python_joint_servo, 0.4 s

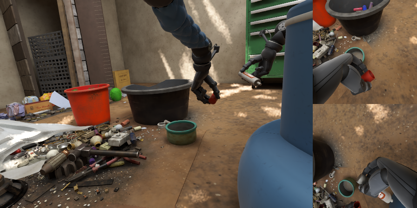R joints 34 12 -41 85 30 -54 117, 548 7 298, 10 91 -41, 24 -42 -88, 23, tips 17 29 123, 26 69 124, 6 69 124, -14 43 56. L joints 25 32 -42 92 14 -52 90, 471 187 222, -17 -51 -84, -71 -53 46, 25, tips 16 -24 123, 25 -66 124, 6 -65 125, -14 -43 56. Torso joints 13. Camera -244 457 398, 97 -5 -24, -7 -99 -10
right.servo_j([0.600, 0.213, -0.707, 1.479, 0.528, -0.949, 2.051])
right.gripper.move(0.023)
right.move_thumb(0.017, 0.029, 0.123)
right.move_index(0.026, 0.069, 0.124)
right.move_middle(0.006, 0.069, 0.124)
right.move_ring(-0.014, 0.043, 0.056)
left.servo_j([0.434, 0.550, -0.736, 1.603, 0.238, -0.915, 1.565])
left.gripper.move(0.025)
left.move_thumb(0.016, -0.024, 0.123)
left.move_index(0.025, -0.066, 0.124)
left.move_middle(0.006, -0.065, 0.125)
left.move_ring(-0.014, -0.043, 0.056)
torso.move(0.013)

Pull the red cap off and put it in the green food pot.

right.servo_j([0.600, 0.214, -0.707, 1.482, 0.528, -0.951, 2.051])
right.gripper.move(0.009)
right.move_thumb(0.019, 0.048, 0.117)
right.move_index(0.025, 0.057, 0.121)
right.move_middle(0.006, 0.061, 0.121)
right.move_ring(-0.013, 0.043, 0.056)
left.servo_j([0.568, 0.567, -0.837, 1.415, 0.055, -0.823, 1.348])
left.gripper.move(0.010)
left.move_thumb(0.018, -0.045, 0.118)
left.move_index(0.024, -0.056, 0.122)
left.move_middle(0.006, -0.054, 0.120)
left.move_ring(-0.013, -0.042, 0.057)
